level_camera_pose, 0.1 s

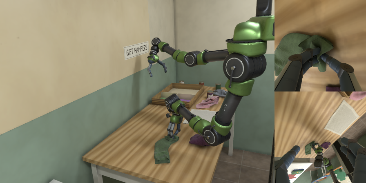R 133 367 1646, 25 88 -40, 97 -21 16, 100, tips 0 -59 146, 12 57 147, -12 58 147. L 172 698 1250, -26 95 -19, 76 32 56, 0, tips 0 8 146, 12 -8 147, -12 -7 148. Base. Camera 1500, -2 29 96, 100 8 0
R533592662525588460597479516100t500500500i500500500m500500500 L543674562474595481576532556000t500500500i500500500m500500500 B500500500

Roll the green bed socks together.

R533592662526588460597479516100 L543674562476596483577529557000t500477488i500518491m500519490
